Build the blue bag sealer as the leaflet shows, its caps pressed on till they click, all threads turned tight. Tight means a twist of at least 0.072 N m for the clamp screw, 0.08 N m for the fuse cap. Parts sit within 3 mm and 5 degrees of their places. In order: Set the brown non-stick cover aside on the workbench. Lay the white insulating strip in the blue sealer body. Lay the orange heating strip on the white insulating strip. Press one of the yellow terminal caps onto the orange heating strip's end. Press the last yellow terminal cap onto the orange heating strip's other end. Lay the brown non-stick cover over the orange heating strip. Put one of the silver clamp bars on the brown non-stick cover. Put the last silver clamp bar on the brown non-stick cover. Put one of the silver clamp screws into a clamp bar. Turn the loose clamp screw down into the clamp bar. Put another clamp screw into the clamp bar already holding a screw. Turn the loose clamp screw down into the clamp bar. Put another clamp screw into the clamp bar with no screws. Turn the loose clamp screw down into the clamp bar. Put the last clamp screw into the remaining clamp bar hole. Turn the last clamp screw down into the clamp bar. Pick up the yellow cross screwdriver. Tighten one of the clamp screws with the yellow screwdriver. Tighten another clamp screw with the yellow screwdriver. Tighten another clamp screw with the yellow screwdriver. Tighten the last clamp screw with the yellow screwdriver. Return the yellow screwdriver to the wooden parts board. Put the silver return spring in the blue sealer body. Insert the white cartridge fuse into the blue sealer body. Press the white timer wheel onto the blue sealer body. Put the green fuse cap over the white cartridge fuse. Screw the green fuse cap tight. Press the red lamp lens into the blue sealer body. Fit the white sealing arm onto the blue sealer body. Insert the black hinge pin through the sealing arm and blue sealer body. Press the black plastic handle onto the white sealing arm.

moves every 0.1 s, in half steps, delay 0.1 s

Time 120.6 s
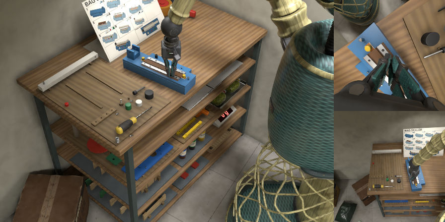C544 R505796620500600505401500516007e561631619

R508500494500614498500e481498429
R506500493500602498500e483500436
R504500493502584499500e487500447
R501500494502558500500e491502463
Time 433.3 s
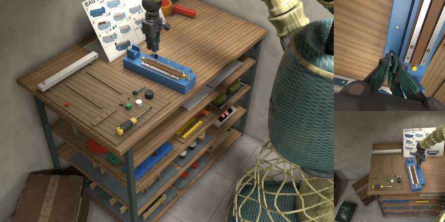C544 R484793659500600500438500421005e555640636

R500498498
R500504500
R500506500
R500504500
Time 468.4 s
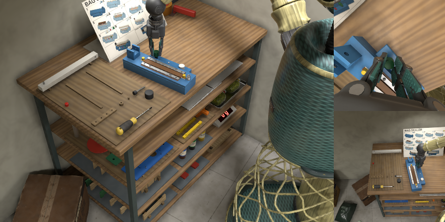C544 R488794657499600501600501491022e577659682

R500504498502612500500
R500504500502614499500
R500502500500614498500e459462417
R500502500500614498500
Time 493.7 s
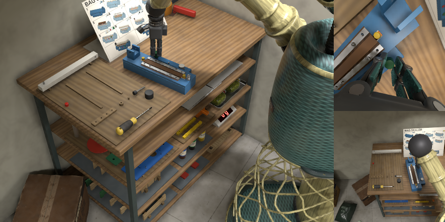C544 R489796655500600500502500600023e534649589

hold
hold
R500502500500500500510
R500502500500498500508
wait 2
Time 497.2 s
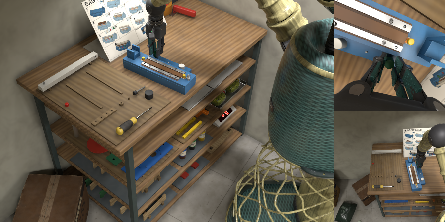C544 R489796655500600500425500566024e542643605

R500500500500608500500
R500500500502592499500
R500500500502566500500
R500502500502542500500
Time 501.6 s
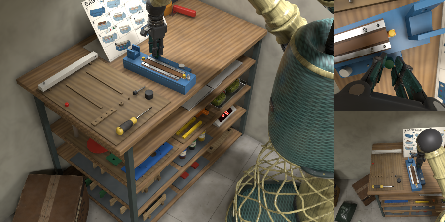C544 R489796655500600499475501597023e536647594

R500500500500542500500
R500502500500522500500
hold
hold
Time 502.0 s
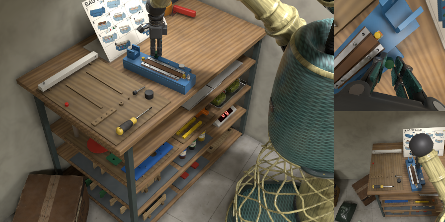C544 R489796655500600499501501600023e535649590

R500502500500500500510
R500502500500500500508
hold
R500500498
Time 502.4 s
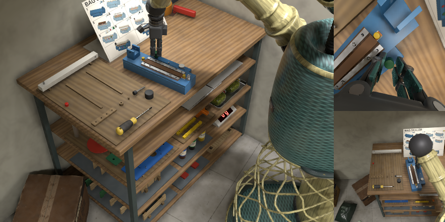C544 R489796655500600500502500600031e534649589

R500498498
hold
hold
hold
R500500500500488500500
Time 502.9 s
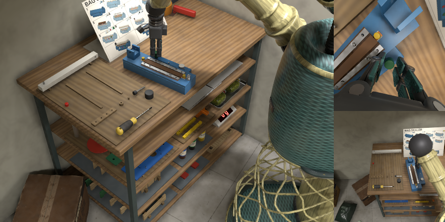C544 R488796655500600500502500600031e534649589

R500500500500472500500
R500498500500446500500
R502498500500422500500
R502498499500402500500
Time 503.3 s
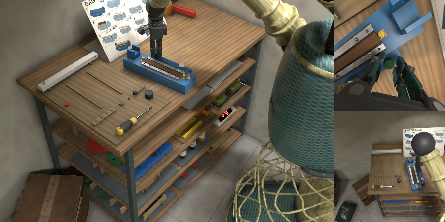C544 R488796655500600500480501598031e536647594

R502500500500390498500
R500498500500384498500
R498498500500384500500e538482584
R500498498498384500500
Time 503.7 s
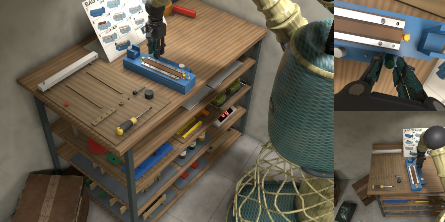C544 R488796656502600500411501545031e545641613

R500500500500384500500
R500500500500384500500
R500498498500384500500
R500498498500384500500
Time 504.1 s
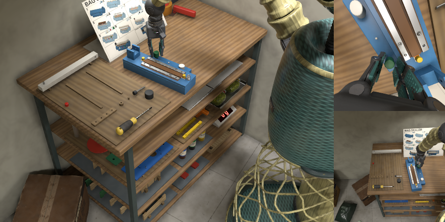C544 R488796656502600501408502461031e553640630

R500500500500384498500e537508582
R500500500500384498500
R500500500500386500500
R500498498500396500500
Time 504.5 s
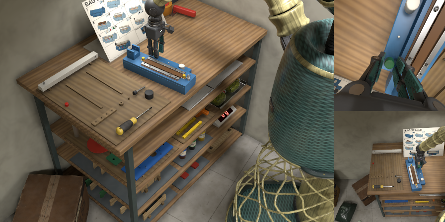C544 R488796656501600503470503405031e561642647

R500498498500410498500
R500500498500436498500
R500500500500462500500
R500500500500482500500
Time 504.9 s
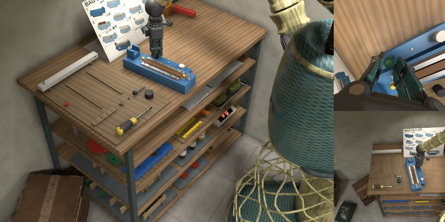C544 R488796656501600503525503403031e564644656

R500498498
hold
hold
R500500500500500500486
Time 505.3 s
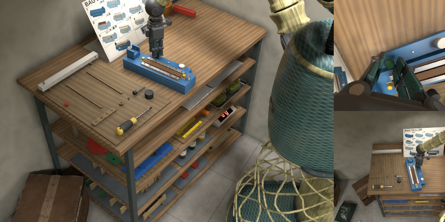C544 R488795656500600503533503405031e565645657

hold
hold
R500498500
R500498500500502500500
R500498500500512500494
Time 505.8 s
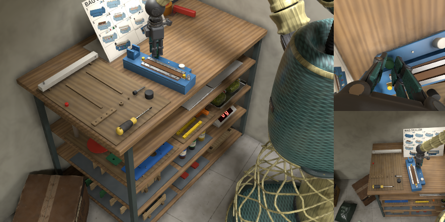C544 R488796656500600503532503405022e565645657

R500498500500528500500
R500498500500554500500
R500498500500580500500e476484448
R500500500502602500500
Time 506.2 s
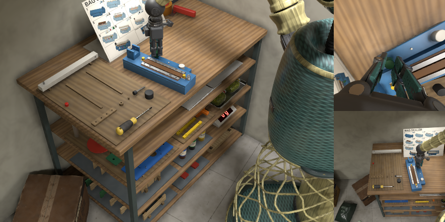C544 R488796656501600502513502401023e563644654

R500500500502614500500
R500500500502618500500
R502500500500620500500e464492423
R502500500500620498500
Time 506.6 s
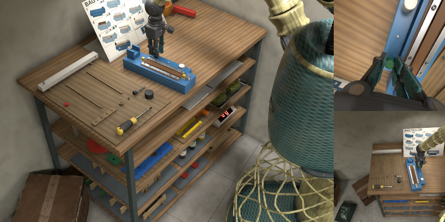C544 R488796656501600501430501428023e555640635

R502500500500618498500
R500500500502618499500e461502420
R502500499502620499500
R502500500500620498500
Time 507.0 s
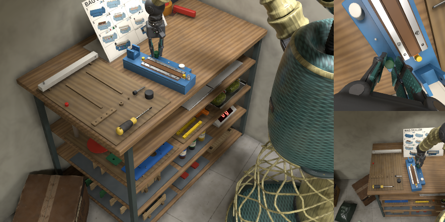C544 R488796656502600499400502496024e549640623

R502500500500618498500
R500502500502618499500
R500502500502618500500
R500502500502608500500
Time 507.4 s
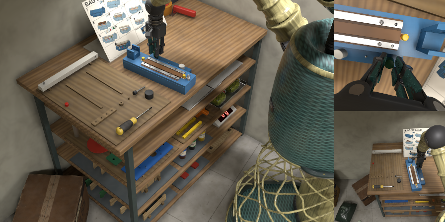C544 R489796655501600499441502581023e539644601

R500502500500592500500
R500502500500566500500
R500502500500542500500
R500502500500522498500
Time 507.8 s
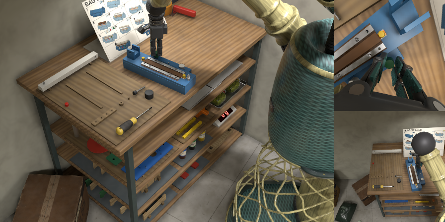C544 R489796655499600499495501600023e535648591

hold
hold
R500502500500500500500
R500502500500502500500
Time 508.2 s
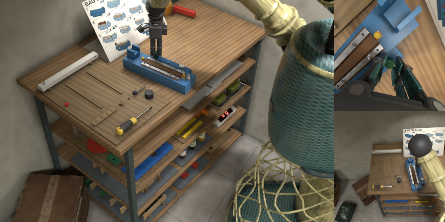C544 R489796655500600499502501600022e534649589

R500502500500504500500
R500502500500506500500
R500502500500510500500
R500502500500512500500
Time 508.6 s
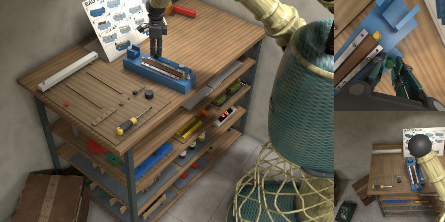C544 R489796655500600499505501600022e534650589

R500502500500512500500
R500502500500510500500
hold
R500500500500504500500
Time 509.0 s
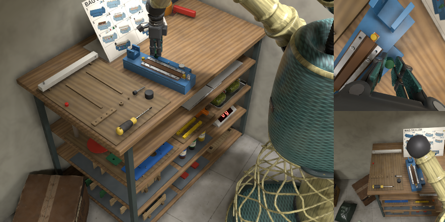C544 R489796655500600499514501599022e533650587

hold
hold
R500500500500500500510
R500500500502500500509
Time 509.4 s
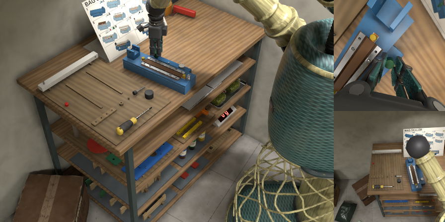C544 R489796655500600499515501599022e533651587

hold
hold
hold
hold
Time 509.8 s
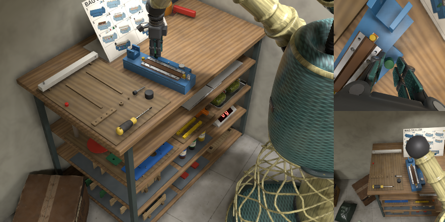C544 R489796655500600500515500599031e533651586

R500486500
R499470498500498500505
R490448491500492500500
R478436482500482500500
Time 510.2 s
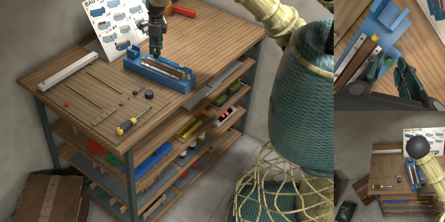C544 R488792655500600500514500599036e534649585

R455448466500464500500
R434470452500448500500
R416490441499436498500
R407498435498428500500
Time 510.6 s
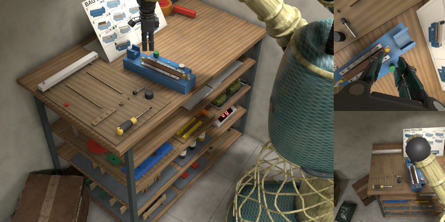C544 R475783645501600499478501597036e538646580

R406500431500424500500
R406498431500424500500
R404500430500424502500
R402502432500424502500
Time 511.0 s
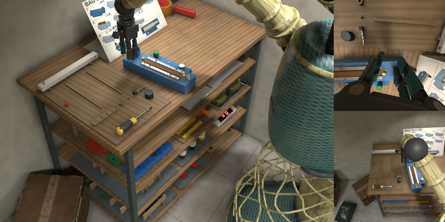C544 R457782632502600500434501575036e535649580

R404502432500424502500
R404500430500424502500
R404500430500426502500
R404500432500426502500
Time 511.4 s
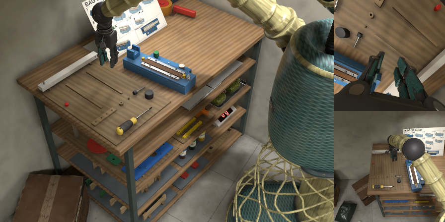C544 R434783615502600501402502521036e528657583

R404502432498424500500
R406502433498424500500
R404502432500424502500
R404502432499426504500
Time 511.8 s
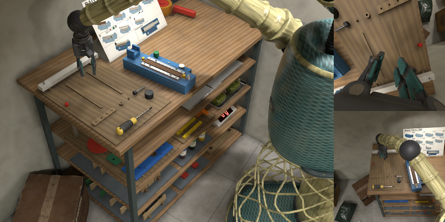C544 R413783600502600501407502465036e519670586

R407508435500428502500
R414518441498432501500
R432540452498446501500
R451558465500460502500
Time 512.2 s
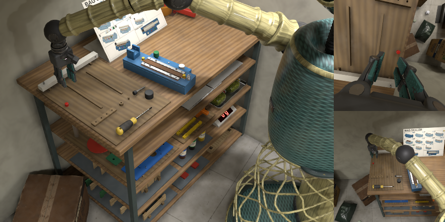C544 R396787587502600501434502425036e509689587

R472568479500478502500
R488566489500492502500
R499552498500498502500
R502532500
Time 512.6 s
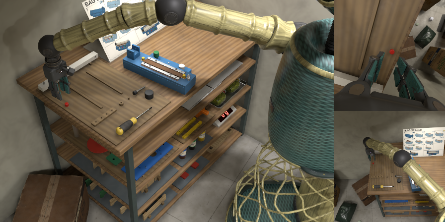C544 R392799584501600501442502418036e505699587

R502514500
hold
hold
hold
R505504495500500500488
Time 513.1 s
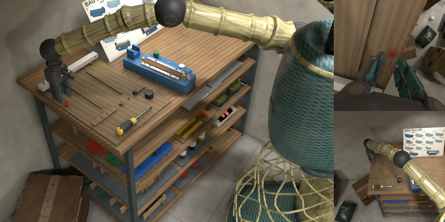C544 R392802584501600501442501418036e504701587

R509510490
R516520486
R520528485500500502500
R516530487
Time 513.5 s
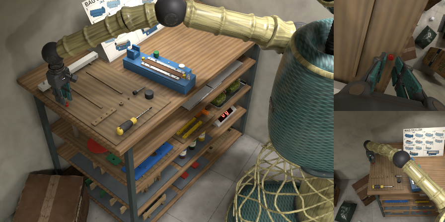C544 R394806582501600501442501418024e505700586

R508524492
R505516497
hold
hold
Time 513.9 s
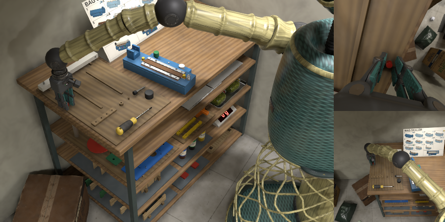C544 R396810581500600500442500418024e505699584

R500498500500500500482
hold
hold
hold
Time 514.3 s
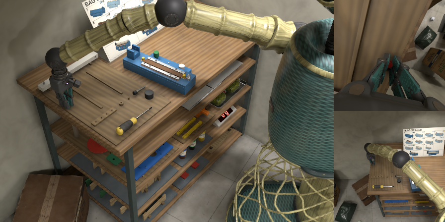C544 R396810581500600500442500418010e505699585

hold
hold
R500490500
R502478500
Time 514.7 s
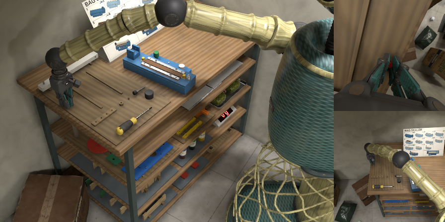C544 R396809581500600500442500418010e505699585

R508458502
R518442509
R538430522
R558432533
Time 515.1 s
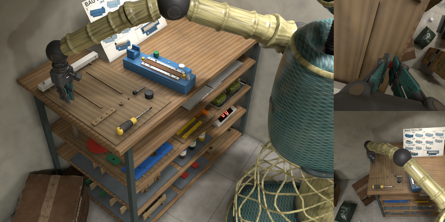C544 R399800582500600501442500418010e507692585

R577448544
R592468552500498498500
R599486556
R601494559
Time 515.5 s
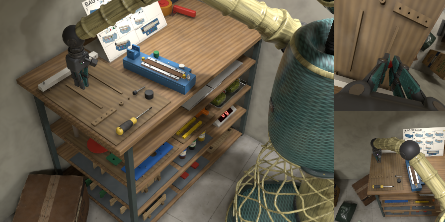C544 R418790594499600501443500418010e520667591

R601498559
R601498559
R601500559
R601500559
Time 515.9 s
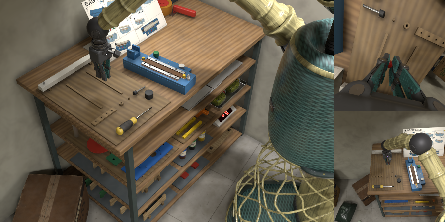C544 R437790605499600501443500418010e528656597

R601500559e551452544
R601498559e550456546
R601498559500498498500
R599498558
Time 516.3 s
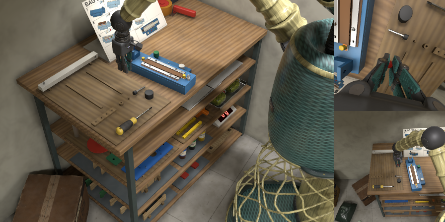C544 R458790619499600501444500417010e539645607

R599500558
R599500558
R599500558
R599498558
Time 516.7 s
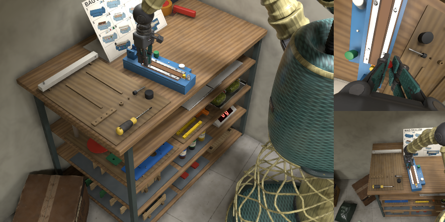C544 R479790632499600501444500417010e550637616

R593498555
R586500551500498498500
R568514540
R546528528
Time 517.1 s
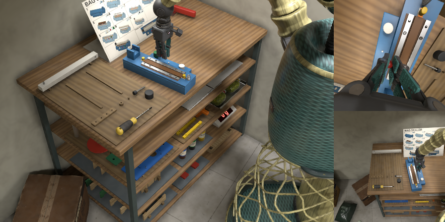C544 R499790644500600500445500417010e562632625

R525538515
R509540504
R502528500
R500514500
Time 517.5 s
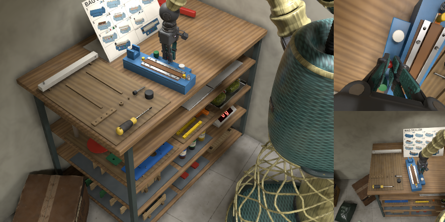C544 R503798647500600501445501416010e559635629

R500504500
hold
hold
R499502498
R499504498
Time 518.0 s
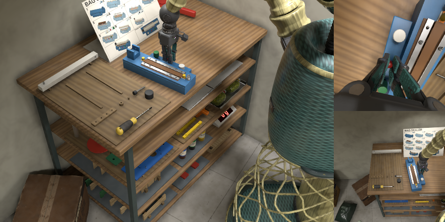C544 R503799647500600501445501417010e558635629

R500504498
R500504498
R500508498
R500510500
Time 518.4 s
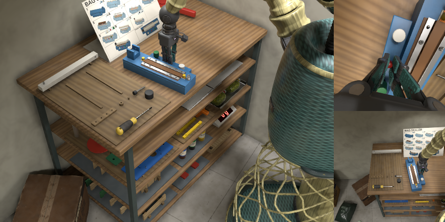C544 R503800646500600501445501416010e558636629

R500508500
R500504500
R500502498
hold
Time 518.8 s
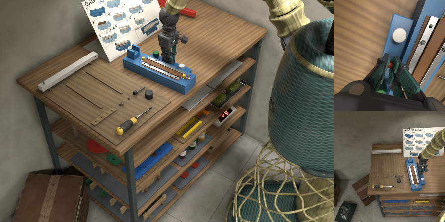C544 R503802646500600501445501416010e556637630

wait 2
R500502500
R500504500
R500510500
R500516500
